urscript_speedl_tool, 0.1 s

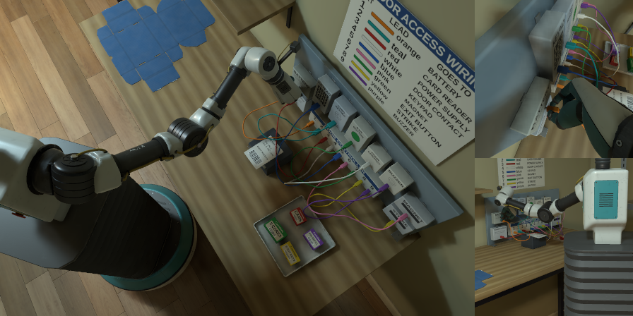R 151 1052 653, 29 82 50, 52 31 -80, 0, tips 13 37 123, 16 59 126, 6 45 63, -10 43 56, -22 42 50. Base. Camera 1216, -4 93 36, 100 5 0

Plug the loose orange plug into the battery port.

speedl(in_tool([-0.006, 0.006, -0.001, -0.04, 0.00, 0.05]), a=5)
rq_move(255)
set_thumb([-0.001, -0.015, 0.001])
set_index([-0.008, 0.017, -0.002])
set_middle([0.000, 0.000, 0.000])
set_ring([0.000, 0.000, 0.000])
set_little([0.000, 0.000, 0.000])
set_base([0.000, 0.000, 0.00])
